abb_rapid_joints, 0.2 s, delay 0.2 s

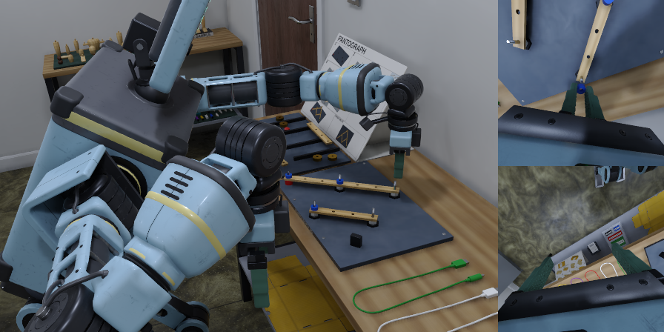R joints 146 81 -82 125 -67 114 -130, 349 -384 231, 0 -1 -100, 0 100 -1, 110. L joints 121 13 -83 47 85 -95 19, 677 152 80, 0 0 -100, 26 97 0, 16. Torso joints 341. Base. Camera 386 -996 744, -6 88 -48, 100 3 -8
T_ROB_R: MoveAbsJ [146.1,80.8,-81.7,125.3,-67.0,113.7,-130.5], vmax, fine, tool0;
T_ROB_R: g_MoveTo 110.0;
T_ROB_L: MoveAbsJ [121.0,13.0,-83.2,47.2,84.8,-94.6,18.9], vmax, fine, tool0;
T_ROB_L: g_MoveTo 15.8;
Set_torso [341.4];
Set_base [0.0,0.0,0.0];

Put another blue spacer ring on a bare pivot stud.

T_ROB_L: MoveAbsJ [121.0,13.1,-84.1,48.9,83.6,-94.7,20.3], vmax, fine, tool0;
T_ROB_L: g_MoveTo 0.0;
Set_base [0.0,0.1,0.0];
